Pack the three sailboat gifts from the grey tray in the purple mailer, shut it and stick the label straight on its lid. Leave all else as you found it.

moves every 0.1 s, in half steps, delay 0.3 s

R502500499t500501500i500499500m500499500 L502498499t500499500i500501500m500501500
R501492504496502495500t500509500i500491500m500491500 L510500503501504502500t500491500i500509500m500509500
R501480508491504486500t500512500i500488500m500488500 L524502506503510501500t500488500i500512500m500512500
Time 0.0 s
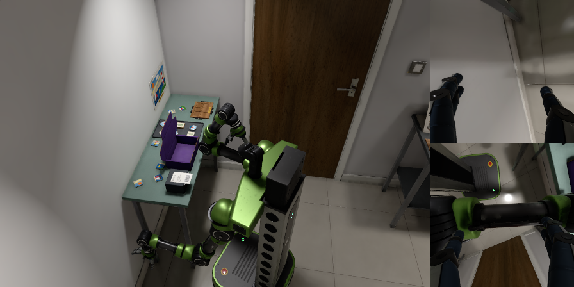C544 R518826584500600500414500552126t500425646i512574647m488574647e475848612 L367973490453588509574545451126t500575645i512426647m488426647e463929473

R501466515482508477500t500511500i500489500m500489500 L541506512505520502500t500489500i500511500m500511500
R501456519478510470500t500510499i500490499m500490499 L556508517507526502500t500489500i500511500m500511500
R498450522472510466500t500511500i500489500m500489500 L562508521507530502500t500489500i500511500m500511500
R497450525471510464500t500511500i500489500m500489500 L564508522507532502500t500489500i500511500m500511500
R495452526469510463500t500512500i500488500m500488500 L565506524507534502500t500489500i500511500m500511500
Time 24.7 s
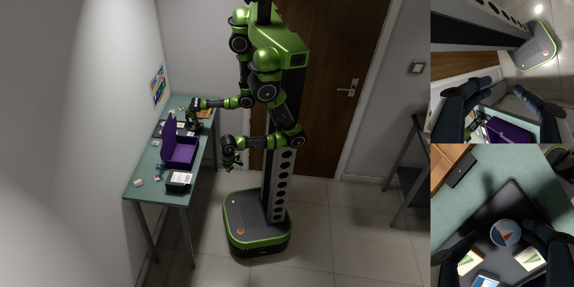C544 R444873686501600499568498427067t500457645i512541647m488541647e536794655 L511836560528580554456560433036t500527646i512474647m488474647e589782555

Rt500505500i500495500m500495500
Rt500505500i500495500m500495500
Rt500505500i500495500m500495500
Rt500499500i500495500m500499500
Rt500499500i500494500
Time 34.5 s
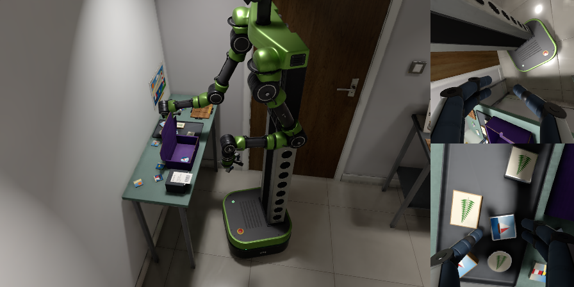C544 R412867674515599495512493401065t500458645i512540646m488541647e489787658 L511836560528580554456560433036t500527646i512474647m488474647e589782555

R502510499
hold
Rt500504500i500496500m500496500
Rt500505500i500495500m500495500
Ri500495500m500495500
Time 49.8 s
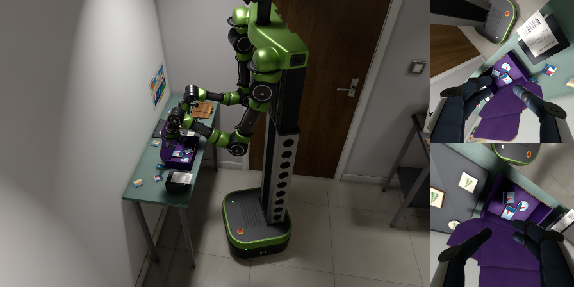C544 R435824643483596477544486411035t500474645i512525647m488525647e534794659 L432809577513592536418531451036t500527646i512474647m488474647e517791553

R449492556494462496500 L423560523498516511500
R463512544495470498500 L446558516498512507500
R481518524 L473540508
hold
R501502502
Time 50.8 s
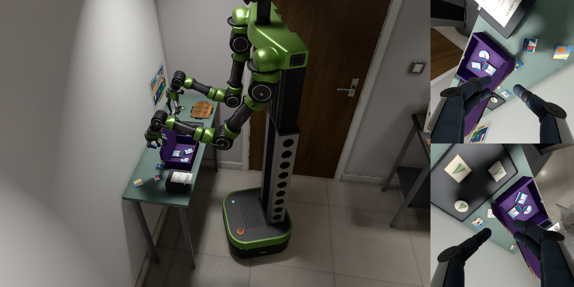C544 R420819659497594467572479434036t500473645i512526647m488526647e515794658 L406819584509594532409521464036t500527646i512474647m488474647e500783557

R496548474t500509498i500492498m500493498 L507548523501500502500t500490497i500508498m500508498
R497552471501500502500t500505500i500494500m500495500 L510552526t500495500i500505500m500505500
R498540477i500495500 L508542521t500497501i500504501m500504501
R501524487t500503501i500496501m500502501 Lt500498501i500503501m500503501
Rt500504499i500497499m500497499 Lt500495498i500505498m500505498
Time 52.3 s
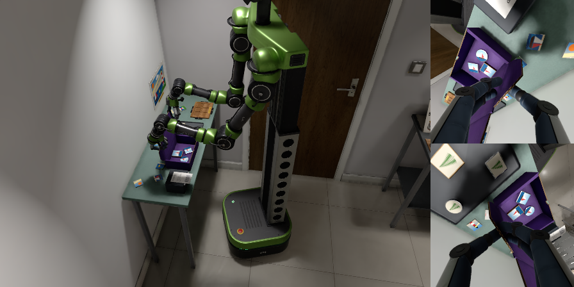C544 R419829654496594467572480434000t500492642i512504642m488513645e518794658 L407829589508594532409520464011t500517646i512492647m488484647e502784558

Lt500484492
Lt500486493i500509496m500514494
Rt500513494i500493497 Lm500515494
Li500510496
Lt500486493
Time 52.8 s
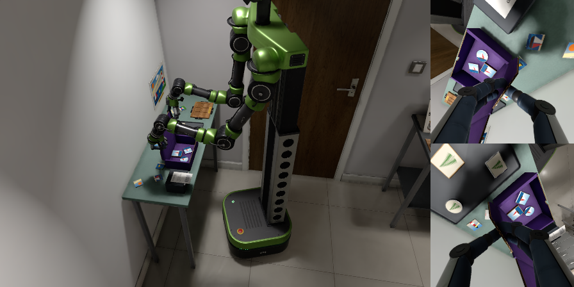C544 R419829654496594467572480434000t500492642i512504643m488513645e517794658 L407829589508594532409520464000t500510643i512498643m488488645e502784558

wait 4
L503496497
hold
hold
L504496499
hold
Rt500513494i500492496m500484493 Lt500486494i500510495m500515494
hold
R506498498500506500500 L506498498500494500500
R509498496500516500500 L512498498500484500500
R515498494500526500500 L516498498500472500500
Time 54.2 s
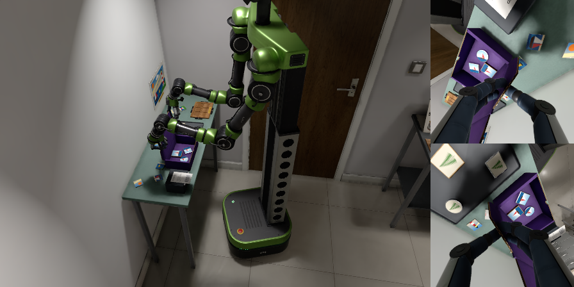C544 R419829654496594467572480434000t500492643i512503643m488512645e517794658 L407829589508594532409520464000t500510643i512499644m488489645e502784558

R520498490499536498500 L522498500502462499500
R521498488497542497500 L524498501503458497500
R519500488494546496500 L523498504504456494500
R514500486492548497500 L519498505506454493500
R511500485490548497500 L518500508508454493500
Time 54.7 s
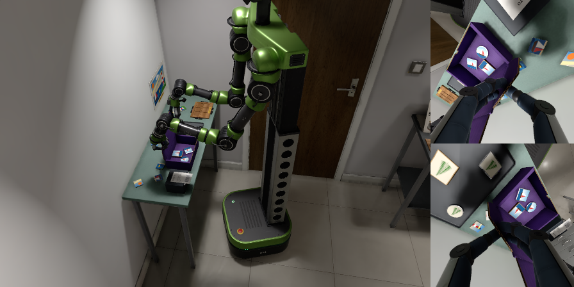C544 R420829653493594467564479426000t500491643i512503643m488513645e520794657 L409828589504594533414520453000t500510644i512499644m488489645e505786558

R511500483489546498500 L517500511510454494500
R513500482487546501500 L518500514513454495500
R514500480487544501500 L518500514514454497500
R516500479486546503500t500513494i500491495m500487494 L521500516514454497500t500484493i500510495
R516500479488544507500 L523502515513456501500
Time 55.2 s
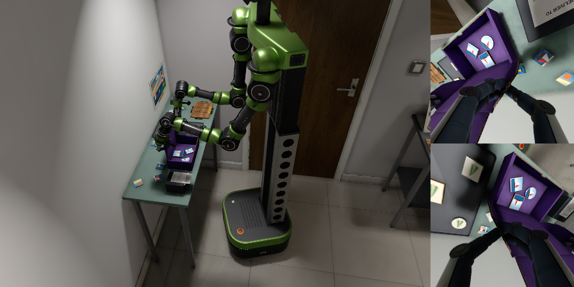C544 R423829651483592466532473409000t500491643i512503643m488510645e522794657 L412829590495593537437526427000t500511644i512500644m488490645e508787558

R519502478488542513500i500489494m500490496 L527504513516458509500i500511494
R522506474490540519500 L529506515518460514500
R526508473490538523500 L534508515520462518500
R531512475492532529500i500487493m500492496 L537510512518468525500t500485493i500513493m500510495
R536516477497522536500 L541516508517478532500
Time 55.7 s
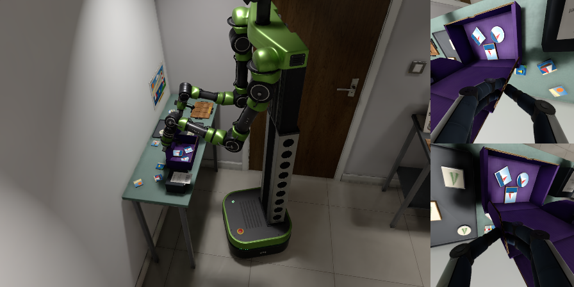C544 R426829648467588467503466406000t500491643i512505644m488507645e528794657 L416829592481589542463533413000t500511644i512499644m488492645e513789558

R542522480501512542500t500513495i500485492m500494497 L546522504515488539500
R546526480505504545500 L549526500513496544500i500515491m500508496
R547530482507500547500 L549528498512500547500
R546532485510496548500 L548532497510504548500
R542536486510494548500 L544536496508506548500
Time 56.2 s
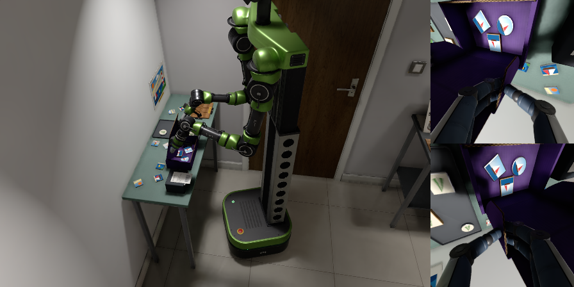C544 R432832645442577473494463407000t500491643i512506644m488506644e545792661 L423832593455577546473537411000t500511644i512497645m488493644e531793553

R540538487512492547500 L540538498506506549500
R536542488512492547500i500484490 L537542496505506547500
R534544489512492547500 L535544497505506547500
R530546489512492547500 L533546498505506547500i500517490m500507496
R528548489511492545500 L532550499506506549500
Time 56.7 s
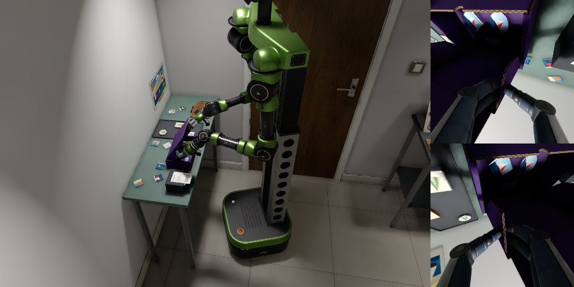C544 R441839643420555478506470405000t500491643i512506644m488506644e562786673 L431838591433555550460529413000t500511643i512497645m488494644e552794544

R524550489511494545500 L528552500505506547500
R520552490511496545500 L524554501505506547500
R515546490512496543500 L519550504506506543500
R512538491509496535500 L515542505505506535500
R507526491507496525500 L511528506503506525500
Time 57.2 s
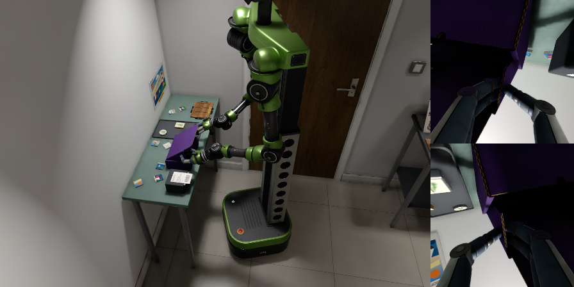C544 R446848642407529478517482403000t500491643i512506644m488507645e560784684 L437848590420528552451517415000t500510643i512497645m488494644e560793540

L509516507501506515500t500486494i500518489m500506497
Ri500483490m500495498
hold
Lt500485494m500505498
hold
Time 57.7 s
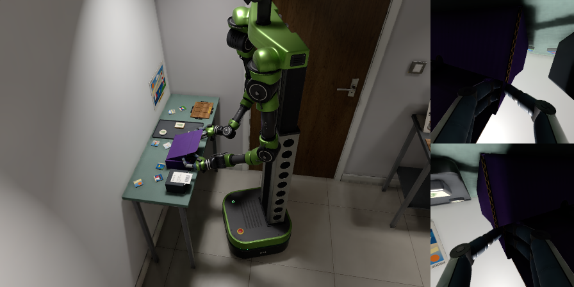C544 R448854642403510478521491403000t500491643i512506644m488506644e550788682 L439854590417510555446508416000t500511644i512497645m488494644e555793542

hold
Rt500506497i500491495m500498499 Lt500492497i500510495m500502499
Rt500501500i500499500m500501500 Lt500500499i500501500m500500499
Rt500499500i500502500m500502500 Lt500501500i500499500m500498500
Rt500498500i500503500m500503500 Lt500502500i500497500m500497500
Rt500497499i500503499m500504500 Lt500503500i500496499m500496500
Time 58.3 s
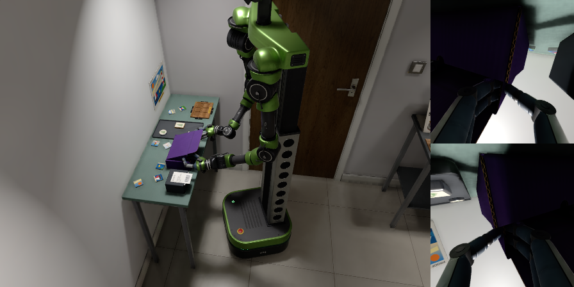C544 R449854642403510478521491403000t500490643i512506644m488506645e550788682 L439854590417509555445508417000t500512644i512497645m488494644e555794542

Rt500499499i500503500 Li500496500m500496500
hold
Rt500501500 L500502500
R513496506t500490501i500511501m500512501 L511496489502500499500t500510501i500485501m500489502
R536488516t500478501i500521502m500521502 L532486473504500499500t500522501i500476501m500480502
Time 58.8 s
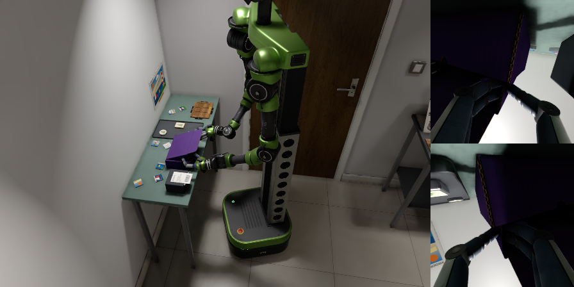C544 R448854641403510478521491403009t500485644i512510644m488510645e549788682 L439854590417510556445508417008t500517644i512493645m488490644e555794542

R561470530498500490500t500473501i500522502m500522502 L552468469512498498500t500529500i500473501m500476502
R574444542498500477500t500486501i500516501m500516501 L563444485526496494500t500515500m500482501
R562436549495502465500t500496500 L562432504538494494500t500504500m500489500
R531444546494502462500t500502500 L553430516540494493500t500497501m500495500
R500458539495502464500 L544436520540496493500i500498500
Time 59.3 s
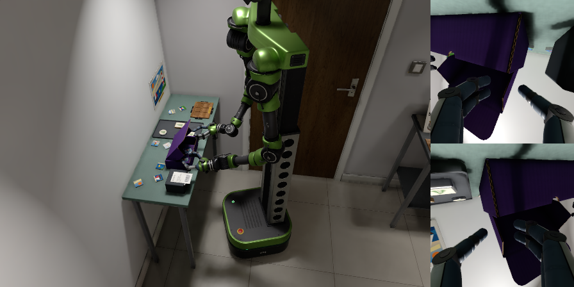C544 R454852644403513478521490403051t500463645i512530646m488530647e551786688 L445851587417509556445512417053t500540645i512469647m488470646e560793540

R477468530495502465500i500501500 L535440519536496495500
R464476524496502467500 L528444517536496495500
R454482524496502467500 L524446519535496495500
R439484530495502465500 L522444524538496494500
R424486538494502462500 L520438531542496492500
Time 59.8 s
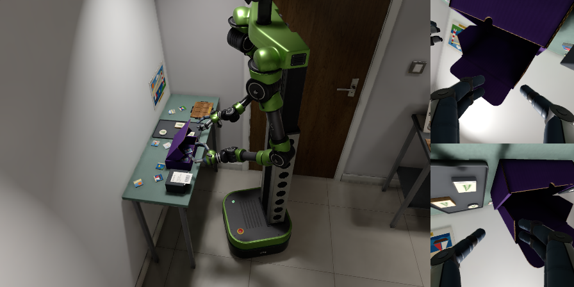C544 R458842653410538478516482403056t500462645i512535646m488535647e572775691 L455837590415497553450537422059t500539646i512462646m488462646e569789529

R414488539494502457500 L517434534546496491500
R409492535493502453500 L514432535548496492500
R408496529492500452500 L511434534548494492500
R410500522492500452500 L508434538548494492500
R411502513494500451500 L504434539547494493500
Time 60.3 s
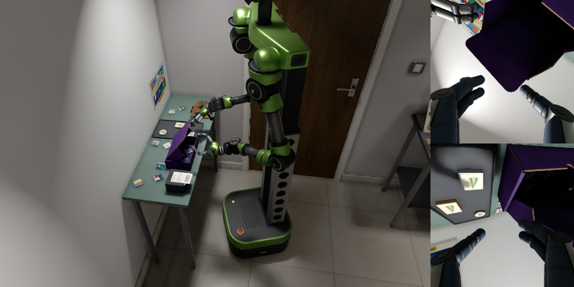C544 R444840660423560479507475403056t500463645i512536646m488536647e574781662 L459824595413487548455561435059t500539646i512462646m488462646e568787521

R412504504494502451500 L500436539547496493500
R413508491494502451500 L494440541547496493500
R415512479495504453500 L486442542548496492500
R418520461495502453500 L478446543548496492500
R423526444495502453500 L468450544548496492500
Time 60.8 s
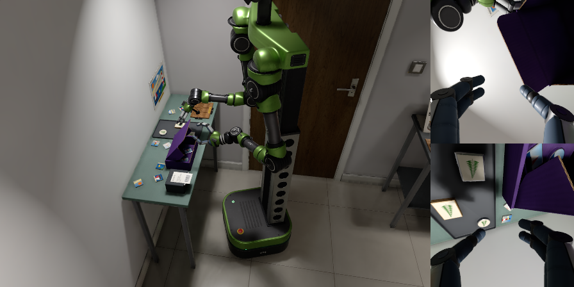C544 R425841663447581476496469405056t500463645i512536646m488536647e544793657 L460810603410477537461582459059t500539646i512462646m488462646e562788519

R434532429492502452500 L458452548549496494500
R445536418493504453500 L452456548547494495500
R461542410495504453500 L456464542539496496500
R474548405495504455500 L465472533530496495500
R485552399495504455500 L479484519518498497500
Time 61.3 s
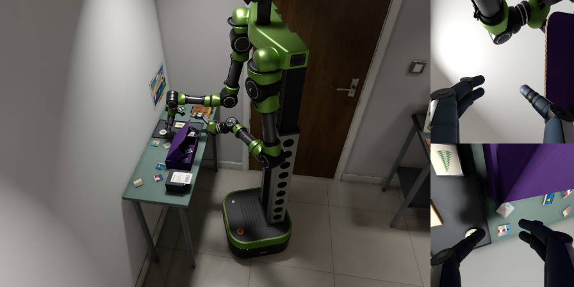C544 R409847653478593472484469406056t500463645i512536646m488536647e508793657 L453799612408470524467594489059t500539646i512462646m488462646e557791526

R493554398495506455500 L492492507510500498500
R498546411496506461500
R503536430497504469500 L502498499
R506522459
R505510481499500492500
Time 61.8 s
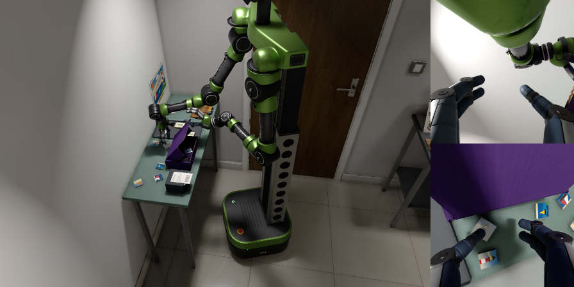C544 R405856634506595470472472408056t500463645i512536646m488536647e481782649 L447795617406469517470595505059t500539646i512462646m488462646e552793535

R505502496
hold
hold
hold
hold
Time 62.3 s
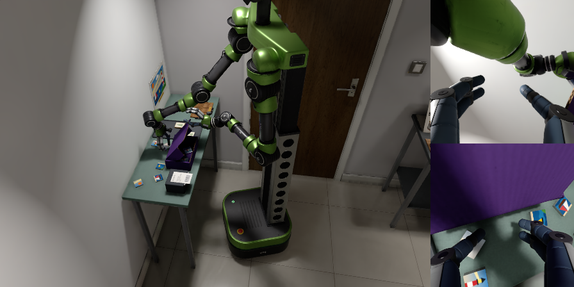C544 R405861625518593468467476409056t500463645i512536646m488536647e468773644 L447794617406469517470595506059t500539646i512462646m488462646e552793535

hold
L503500501
hold
hold
hold
L502500499
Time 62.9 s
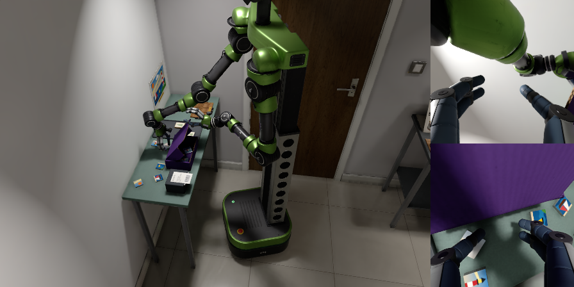C544 R405861625518593468467476409056t500463645i512536646m488536647e467773644 L447794617406469517470595506059t500539646i512462646m488462646e552793535

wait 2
R513504495500498500500 L498522501500498504500
R525508493500496500500 L493544503500496506500
R525508493 L491554504
L497548503501498504500
L508544499
L520546497
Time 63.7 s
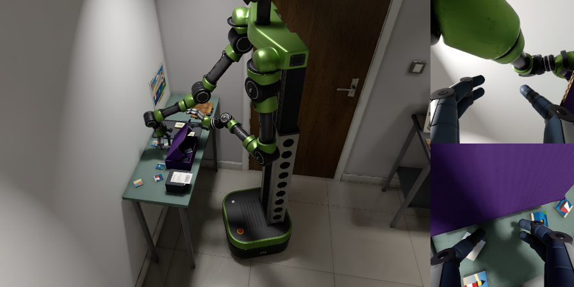C544 R407862624519593469468476409056t500463645i512536646m488536647e469774644 L446798617407468516468595505059t500539646i512462646m488462646e552793536

L526552494t500506500
L530556495t500509500
L526560494t500512500
Rt500501500 L520562497t500515500
L509564496t500517500
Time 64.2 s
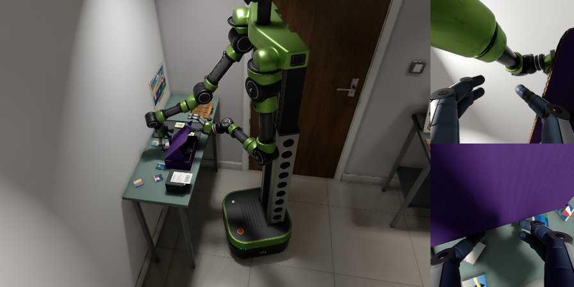C544 R407863624518593469469475408056t500462645i512536646m488536647e470775644 L448807617407467515467594505051t500531645i512462646m488462646e551793536

L504566499t500519501
L496562500t500517500
L494560500500500500500t500505500
Rt500501501 L490556502498500490500t500492500i500503500m500503500
L484550502497500480500t500485499i500506499m500506499
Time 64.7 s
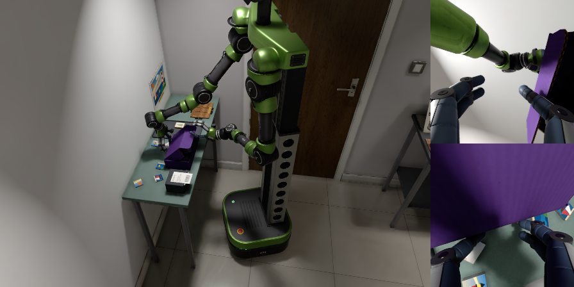C544 R407863624518593469469475408056t500463645i512536646m488536647e470775644 L453820617407468516468595505060t500540645i512462646m488462646e550793536

L482542503494500468500t500483499i500509499m500509499
L480534503493498460500t500487498i500510499m500510499
L482530503492498456500t500504502i500500501m500499501
L484528504493500453500t500506502i500499501m500499501
Rt500500499 L488528502493502453500t500510503i500499501m500499501
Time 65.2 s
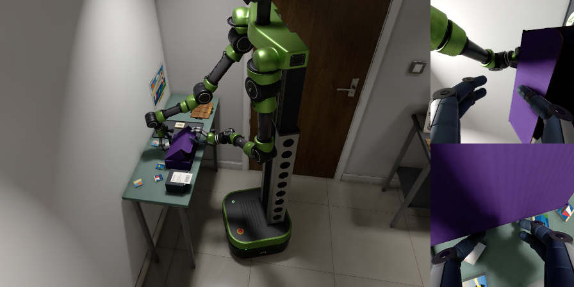C544 R408863624519593469469476408055t500463646i512536646m488536647e470775644 L450831617404477516477597504045t500530644i512467646m488467646e549794539

L489528504492502452500t500505502i500504500m500504500
L491526504492500452500t500501502i500502500m500502500
L493526505492500452500t500496500i500506499m500505499
L497530503493500453500t500506502i500502500m500502500
Rt500499500 L501536502493500453500t500506502i500503500m500504500
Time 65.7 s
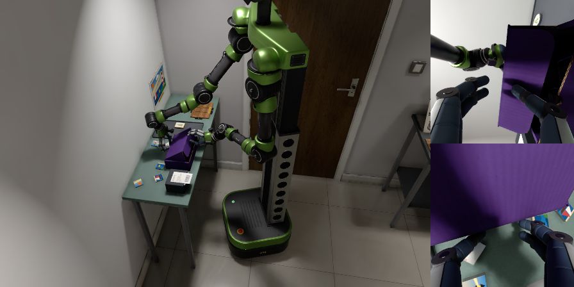C544 R408863624519593469469475408055t500463646i512536646m488536647e470775644 L447838617402510516510600498036t500524644i512471647m488470647e549794540

L504540500493500453500t500503502i500501500m500501500
L508540499492500452500t500497501i500502500m500502500
L511534500492502452500t500499500i500501500m500501500
L515526499492502452500t500503500i500499500m500499500
L515524501494502455500t500505500
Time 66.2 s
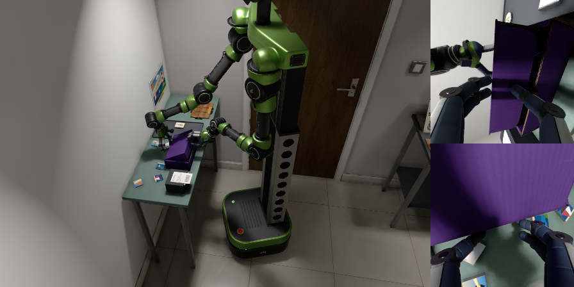C544 R408863624519593469469475408055t500463645i512536646m488536647e470775644 L447846617411543514543590493032t500523645i512474646m488474646e545794546

L519530499493500460500t500507500i500497500m500497500
L519538499495500465500i500497500m500497500
L516544498496500472500t500503500i500497500m500497500
Rt500499501 L512542498
L508534499i500499501m500499501
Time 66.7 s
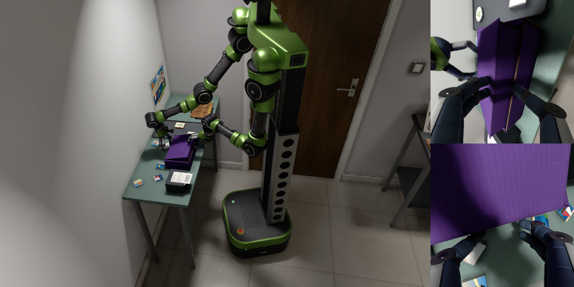C544 R408863624519593469469475408056t500463645i512536646m488536647e470775644 L450853617430570511569571489037t500527645i512473646m488473646e539794552

L506522500
hold
L502504499
L502500499499500498500i500501500m500501500
Li500502500m500502500
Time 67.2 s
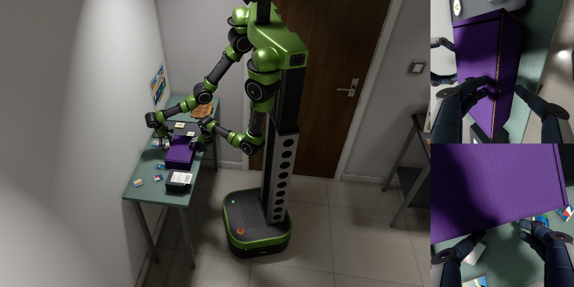C544 R408863624519593469469476408056t500463646i512536646m488536647e471775644 L453861617439578510577562487043t500530645i512469647m488469647e536794555

L500500500
Rt500500499
Li500502499m500502499
Li500502499m500502499
R500486500 L509488495501500502500t500496501m500501500
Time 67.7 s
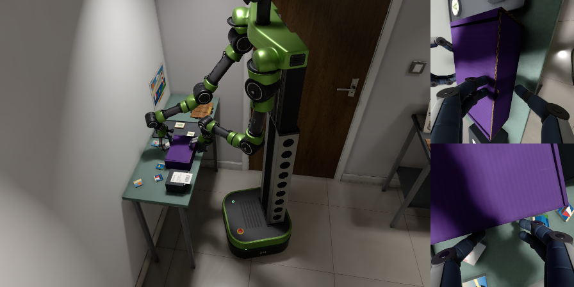C544 R408863624519593469469476408056t500463646i512536646m488536647e470775644 L453862617439579510578562487043t500530645i512469647m488470647e536794555

R494462500 L519466488i500501500
R494444507496498506500t500508500i500492500m500492500 L526454462502500510500t500496500i500499500
R502436516487492516500t500512500i500488500m500488500 L526462423504500522500i500501500m500502499
R514442525481488524500t500512500i500488500m500488500 L523480386507502534500t500495498i500505499m500506499
R522448528477484528500t500511500i500488500m500488500 L518490369507502540500t500498500i500505500m500505500
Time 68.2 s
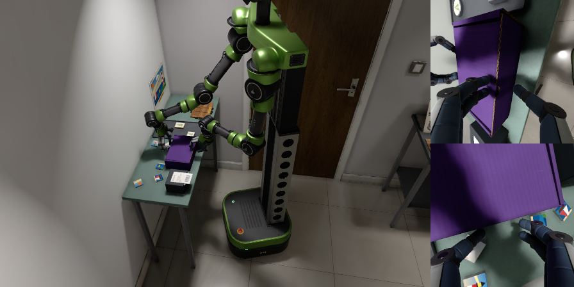C544 R407860624519593469469475408056t500463645i512536646m488535647e471775644 L454859616439578510577562487038t500527646i512471646m488471647e537794554

R526454529475482531500t500511500i500489500m500489500 L517494365508502542500m500504500
R529460530474482532500t500503499i500497499m500497499 L513496366508500542500t500500501i500504501m500503501
R531464531474482532500t500502500i500498500m500497500 L511500367508500542500t500496499i500502499m500503499
R535470529474482532500t500501500i500498500m500498500 L509500368508500542500t500499500i500502500m500502500
R540476527474484532500t500507499i500494499m500494499 L509500368506500543500t500501500
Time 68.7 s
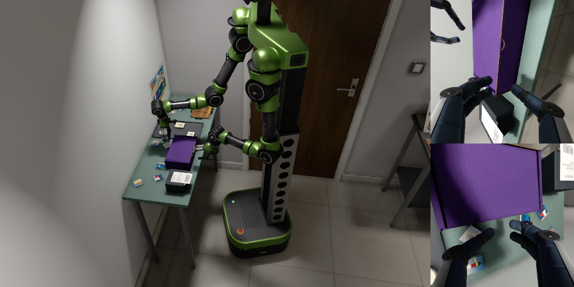C544 R410848629506590457483458411021t500480645i512519647m488518647e486785650 L458855592422561514560579490030t500523645i512475646m488476646e557793538

R546480525475484531500t500501500i500499500m500499500 L511500372505500541500
R545484523477486528500t500504499i500497499m500496499 L511500382505500536500
R539488519481488522500t500499500i500500501m500499500 L509500400505498530500
R527494513485492517500t500505499i500496499m500496499 L504498426503498525500
R514496508t500499501i500500501m500501501
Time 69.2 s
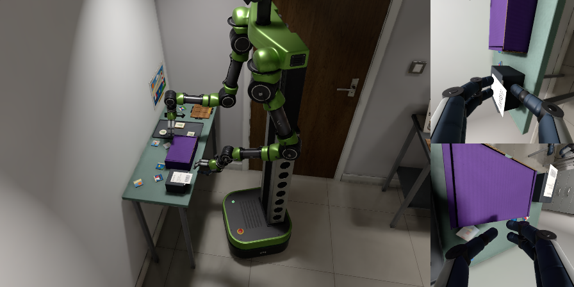C544 R417842634493580440506441420014t500484645i512515646m488515646e506792656 L459854565408535518535594494028t500523645i512478646m488478646e581786538

R505500502497498503500t500501500i500498500m500499500 L500500483
R502498499t500498502i500501501m500502501
Rt500499501i500501500 L501500497
hold
Rm500501500
